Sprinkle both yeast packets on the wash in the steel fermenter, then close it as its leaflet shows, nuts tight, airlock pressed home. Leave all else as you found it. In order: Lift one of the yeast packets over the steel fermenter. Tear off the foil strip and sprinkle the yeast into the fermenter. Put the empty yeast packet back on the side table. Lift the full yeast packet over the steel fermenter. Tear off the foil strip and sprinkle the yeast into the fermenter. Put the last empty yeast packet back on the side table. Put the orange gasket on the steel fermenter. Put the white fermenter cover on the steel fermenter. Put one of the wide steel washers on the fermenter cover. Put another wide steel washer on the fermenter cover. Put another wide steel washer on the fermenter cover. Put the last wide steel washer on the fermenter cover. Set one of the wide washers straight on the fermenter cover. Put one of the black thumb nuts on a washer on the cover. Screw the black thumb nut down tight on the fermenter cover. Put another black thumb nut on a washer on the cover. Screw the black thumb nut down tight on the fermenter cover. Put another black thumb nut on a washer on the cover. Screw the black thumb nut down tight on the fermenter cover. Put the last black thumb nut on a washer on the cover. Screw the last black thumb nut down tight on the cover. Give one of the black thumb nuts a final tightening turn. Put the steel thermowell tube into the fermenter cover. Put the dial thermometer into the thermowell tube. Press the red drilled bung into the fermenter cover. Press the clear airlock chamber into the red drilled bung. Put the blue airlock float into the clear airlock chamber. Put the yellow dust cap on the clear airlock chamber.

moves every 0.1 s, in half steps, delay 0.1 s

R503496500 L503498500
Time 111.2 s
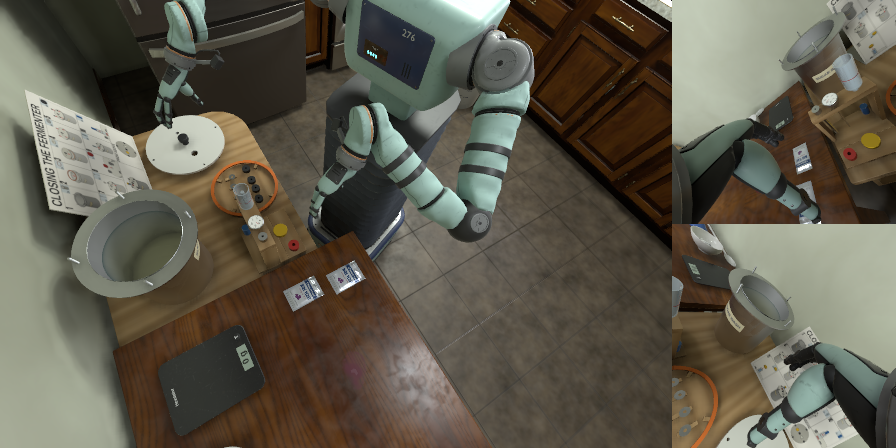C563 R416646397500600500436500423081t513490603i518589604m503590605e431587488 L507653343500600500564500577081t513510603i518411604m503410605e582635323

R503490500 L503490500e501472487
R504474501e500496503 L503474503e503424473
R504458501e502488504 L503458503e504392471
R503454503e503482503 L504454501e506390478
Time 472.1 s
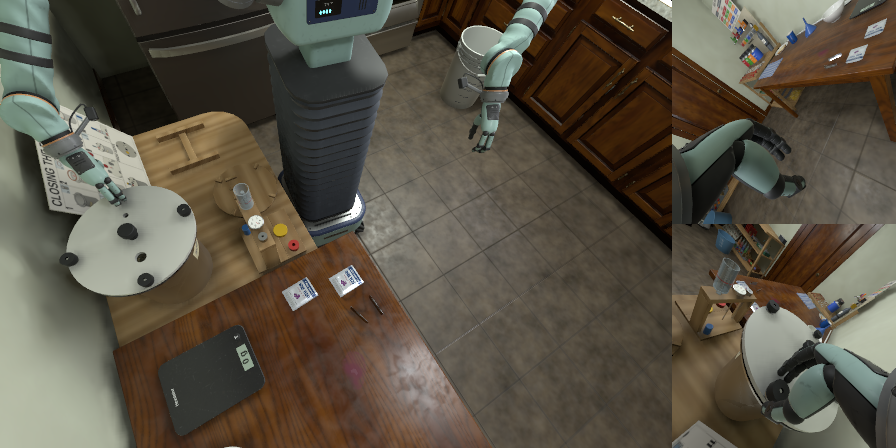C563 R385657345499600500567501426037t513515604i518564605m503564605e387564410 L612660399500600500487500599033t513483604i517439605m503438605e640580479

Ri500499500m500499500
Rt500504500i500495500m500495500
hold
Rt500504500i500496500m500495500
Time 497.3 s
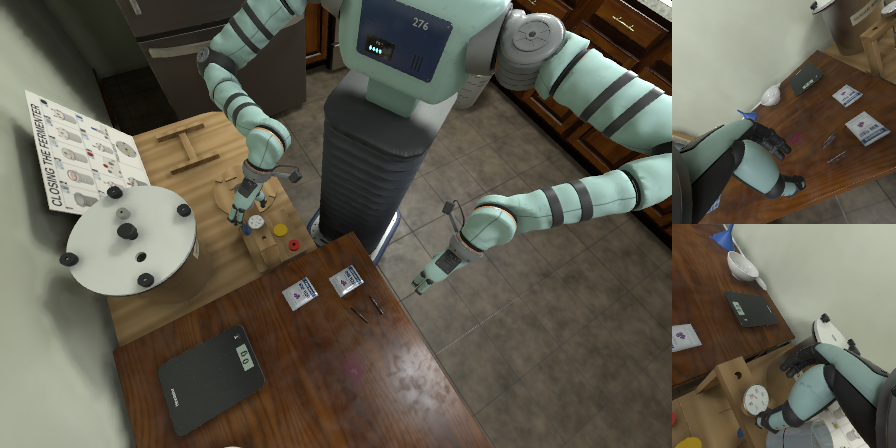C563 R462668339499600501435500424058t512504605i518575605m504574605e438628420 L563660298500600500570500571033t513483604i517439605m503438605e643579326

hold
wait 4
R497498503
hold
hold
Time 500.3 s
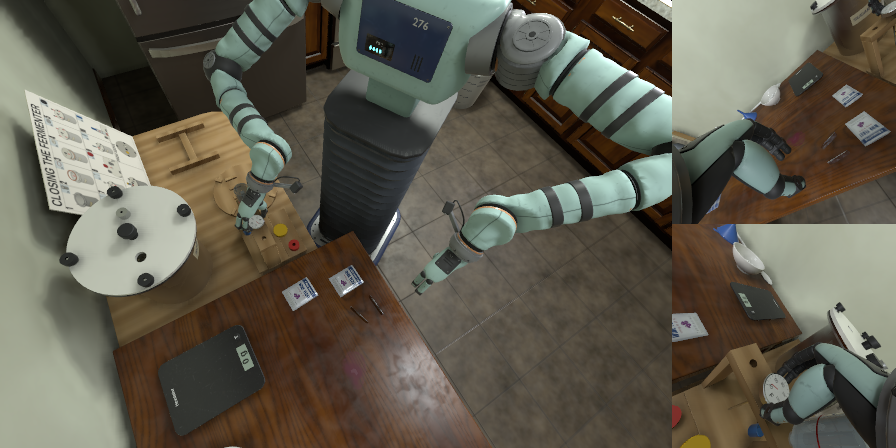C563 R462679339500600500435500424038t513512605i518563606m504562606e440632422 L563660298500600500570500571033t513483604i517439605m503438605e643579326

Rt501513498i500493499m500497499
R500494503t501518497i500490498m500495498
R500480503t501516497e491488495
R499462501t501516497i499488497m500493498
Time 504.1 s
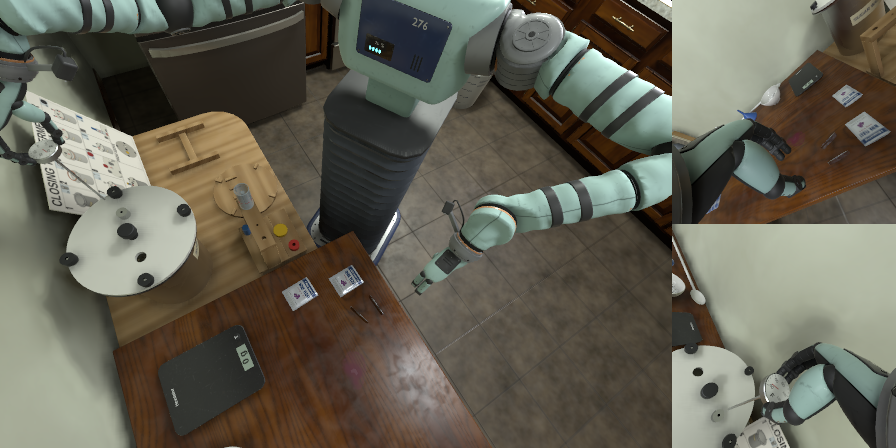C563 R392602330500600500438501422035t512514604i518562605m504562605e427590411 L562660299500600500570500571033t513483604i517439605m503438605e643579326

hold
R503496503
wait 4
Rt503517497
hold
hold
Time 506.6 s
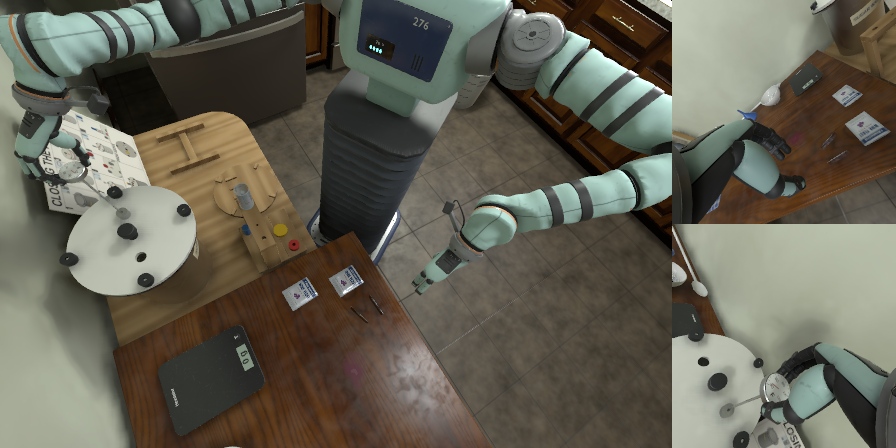C563 R392617331499600500438500422035t513514604i518562605m504562605e426599416 L563660299500600500570500571033t513483604i517439605m503438605e643579326

R500460503
R503450503
R503446503
R502448504
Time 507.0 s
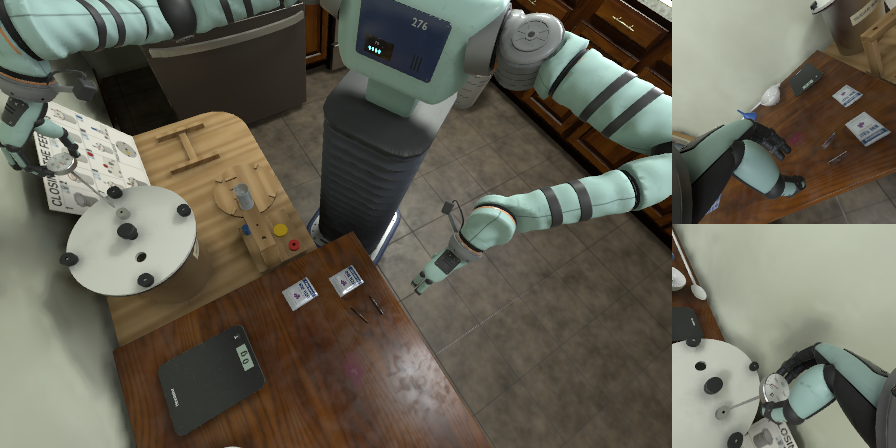C563 R392609331500600500438500422035t513514604i518562605m504562605e426596414 L562660298500600500570500571033t513483604i517439605m503438605e643579326

R503458503
R501468501
R500482503
R500492503
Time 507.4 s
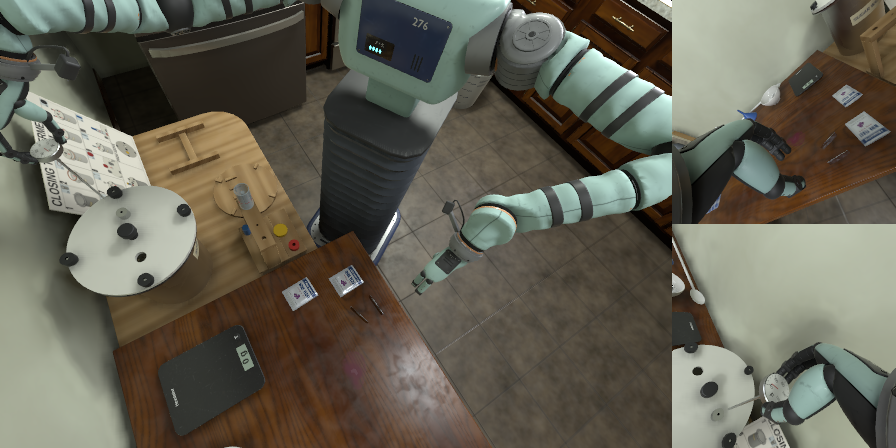C563 R392601331500600500438500422035t513514604i518562605m504562605e426591412 L563660299500600500570500571033t513483604i517439605m503438605e643579326

hold
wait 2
R500514503
R500532503
R500544503503500500500
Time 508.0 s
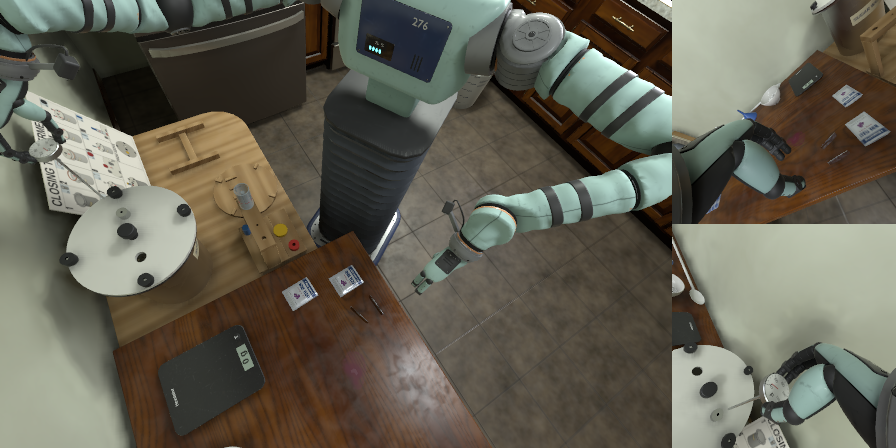C563 R392603331500600500438500422035t513514604i518562605m504562605e426591412 L563660299500600500570500571033t513483604i517439605m503438605e643579326

R500550503
R500542503
R500530503
R503520503
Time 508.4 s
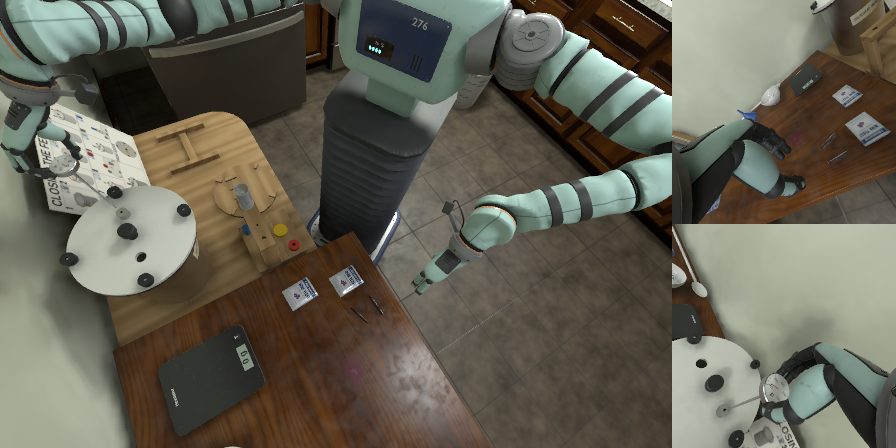C563 R391614331500600501438501422035t513514604i518562605m504562605e426597414 L562660298500600500570500571033t513483604i517439605m503438605e643579326

R503514503
R501510501
R500508503
R500504503
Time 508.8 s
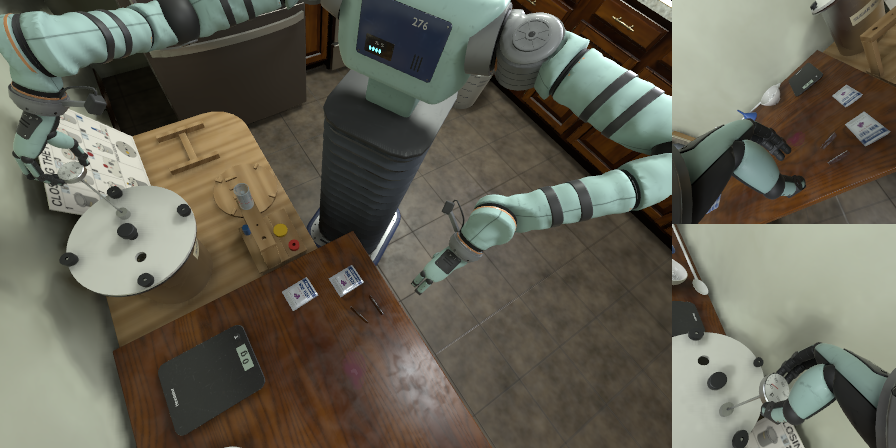C563 R392618331500600501438501422035t513514604i518562605m504562605e427599415 L563660299500600500570500571033t513483604i517439605m503438605e643579326

hold
hold
hold
R503510503
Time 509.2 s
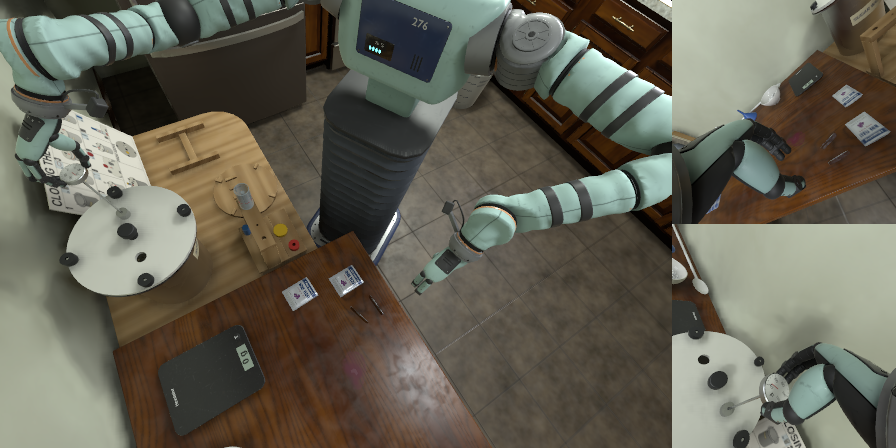C563 R391618331500600501438501422035t513514604i518562605m504562605e427599415 L562660299500600500570500571033t513483604i517439605m503438605e643579326

R503528503
R500548503
R500566503
R500576503
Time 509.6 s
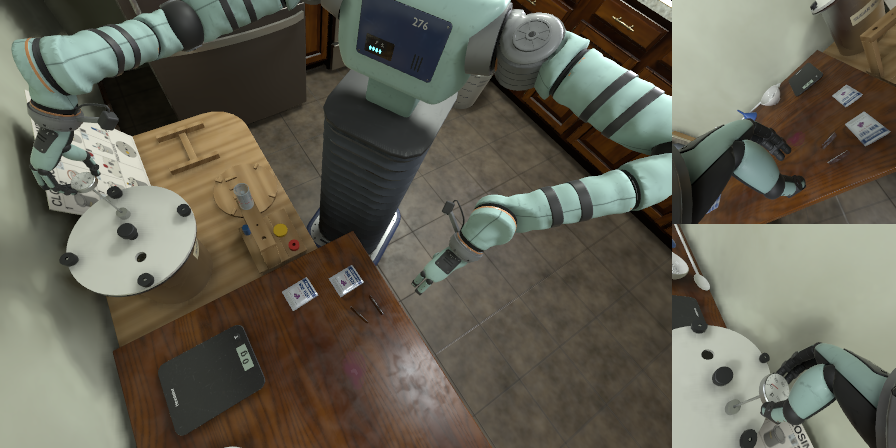C563 R392627331500600501438501422035t513514604i518562605m504562605e427603416 L563660299500600500570500571033t513483604i517439605m503438605e643579326

R500580503
R503574503
R503562503
R502544504
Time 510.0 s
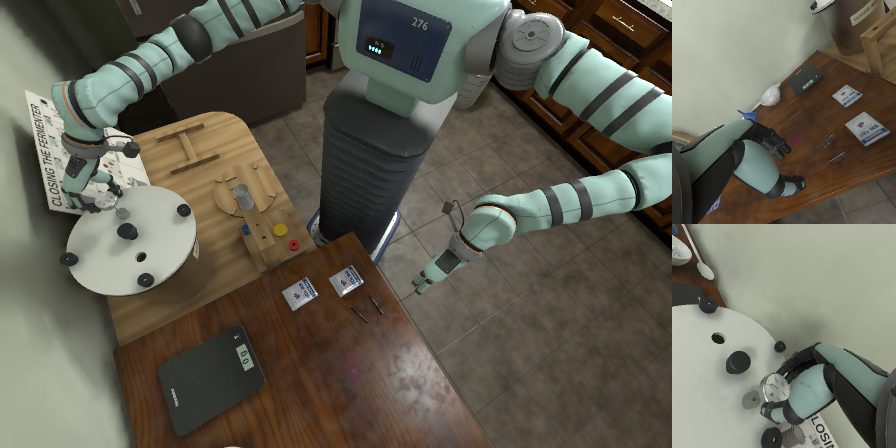C563 R392644331500600502438501422035t513514604i518562605m504562605e429611418 L562660299500600500570500571033t513483604i517439605m503438605e643579326

R500528503
R500522503
R501518501
R501508501
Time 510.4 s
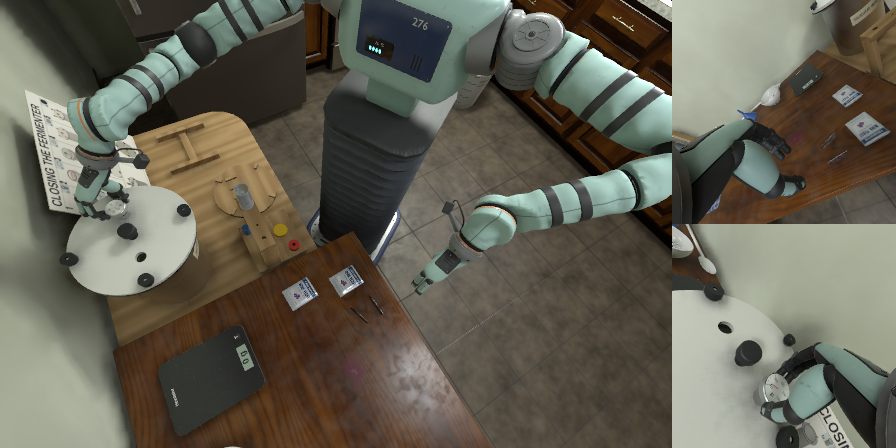C563 R392652331500600501438501422035t513514604i518562605m504562605e430614418 L563660299500600500570500571033t513483604i517439605m503438605e643579326

hold
hold
Rt502513498i499492498m500495498
R500498503t501504500i499497500m500498500
R500496503t500499500i500501500m500501500
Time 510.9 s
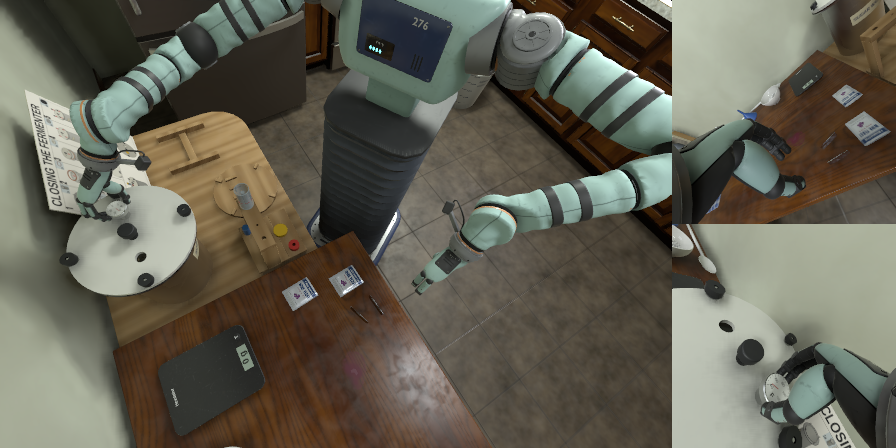C563 R392652331500600501438501422036t513513604i518562605m504561605e430615418 L563660299500600500570500571033t513483604i517439605m503438605e643579326

Ri500501500m500502500
R501494501t500499500i500502500m500502500
R503490503t500498500i500502500m500503500
R503478503t500495500i500506500m500507500
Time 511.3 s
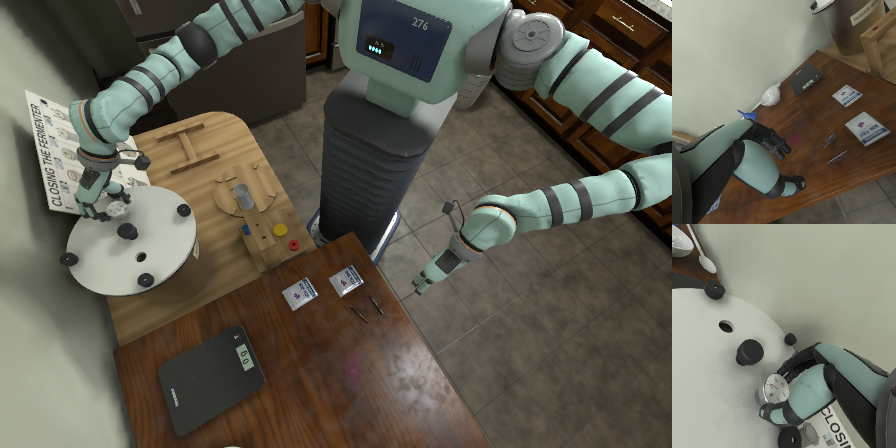C563 R392651331500600501438501422040t513511604i518564605m504564605e430614418 L562660298500600500570500571033t513483604i517439605m503438605e643579326

R506466503t500491500i500510500m500511500
R529466507500498500500t500494500
R559476512500494500500m500505500
R584488517500492500500
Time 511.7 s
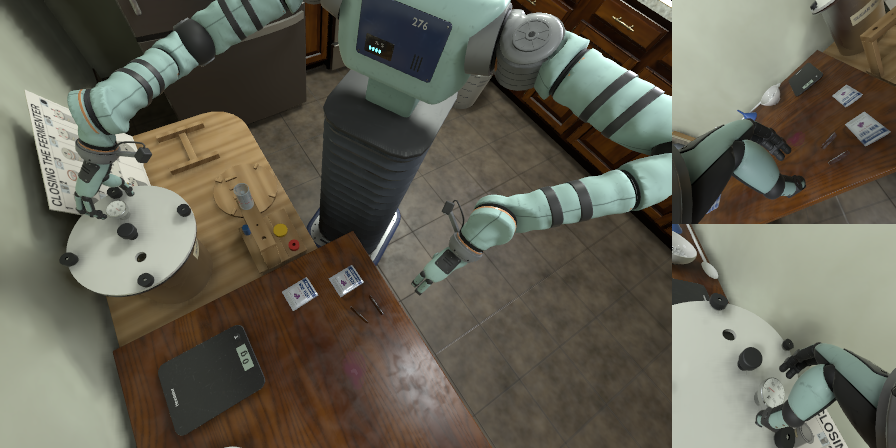C563 R398645332499600501440501420057t513504605i518574605m504574605e429614421 L562660298500600500570500571033t513483604i517439605m503438605e643579326

R599496519500492500500
R606500520500492497500
R606502520500490497500
R606504520501490499500
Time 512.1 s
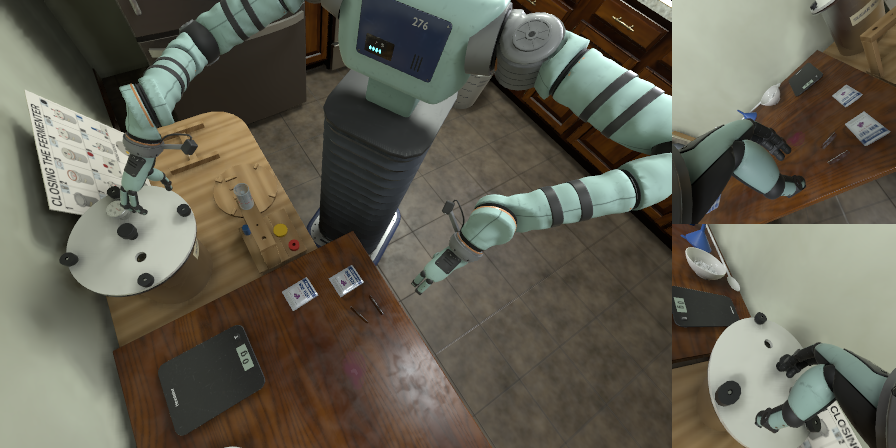C563 R417645335499600501444500417058t513504605i518574605m504574605e429618426 L563660299500600500570500571033t513483604i517439605m503438605e643579326

R609502520501490499500
R609502520501490499500
R607502518501490499500
R607502518501490499500
